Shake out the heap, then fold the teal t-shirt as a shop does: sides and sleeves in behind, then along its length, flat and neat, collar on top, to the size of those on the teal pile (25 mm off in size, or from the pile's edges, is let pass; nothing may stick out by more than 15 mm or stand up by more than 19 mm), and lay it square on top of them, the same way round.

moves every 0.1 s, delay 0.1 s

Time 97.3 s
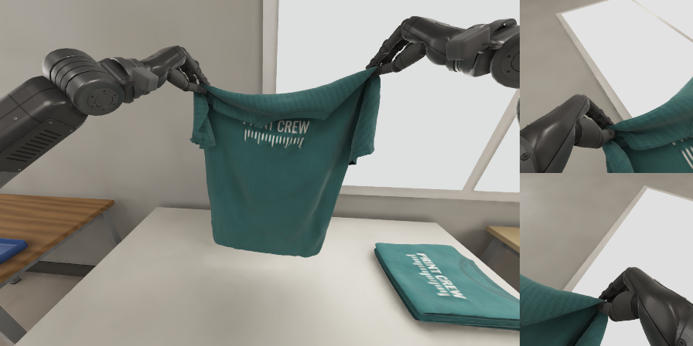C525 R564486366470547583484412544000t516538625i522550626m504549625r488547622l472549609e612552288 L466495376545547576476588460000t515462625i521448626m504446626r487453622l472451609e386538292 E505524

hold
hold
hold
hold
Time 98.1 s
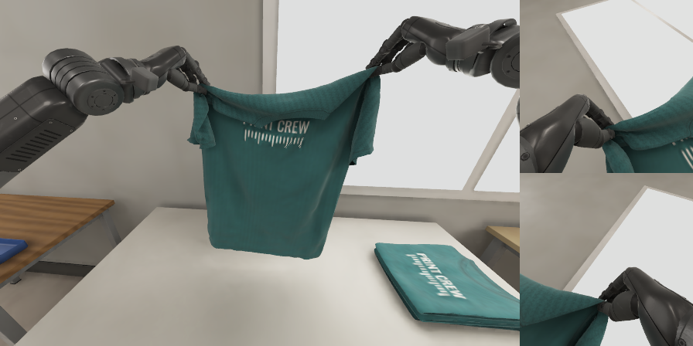C525 R564486366470547583484412544000t516538625i522550626m504549625r488547622l472549609e612552288 L466495376545547576476588460000t515462625i521448626m504446626r487453622l472451609e386538292 E505524

hold
hold
hold
R501500505502501500500 L501500505501499499500
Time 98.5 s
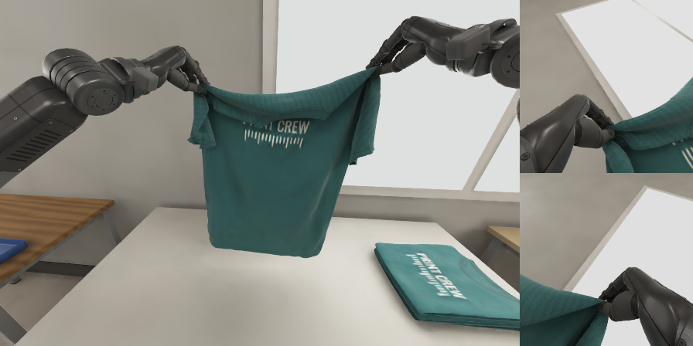C525 R564486366470547583484412544000t516538625i522550626m504549625r488547622l472549609e612552288 L466495376545547576476588460000t515462625i521448626m504446626r487453622l472451609e386538292 E505524

R502501513503502501500 L502501513503498499500
R502503523505503502500 L503503523505497498500
R502505530507504502500 L503505529506495497500
R502506533508505502500 L503506532507495497500
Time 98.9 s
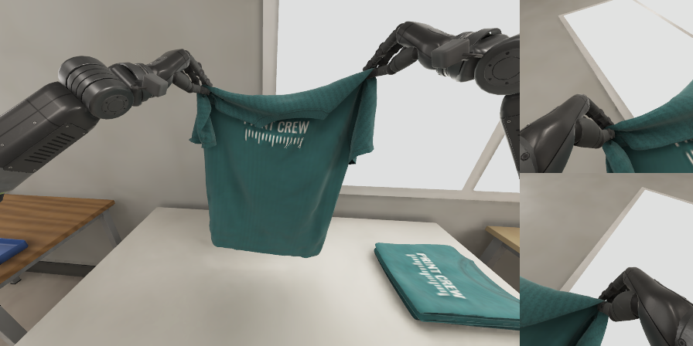C525 R564486370471544585486410542000t516538625i522550626m504549625r488547622l472549609e611554290 L467495380544544578478590461000t515462625i521448626m504446626r487453622l472451609e388540295 E505524

R503507533508506502500 L503507532508495497500
R503507532508506502500 L503507531508495496500
R503508531508505502500 L504508530508495496500
R502509531509505502500 L504508531507495496500
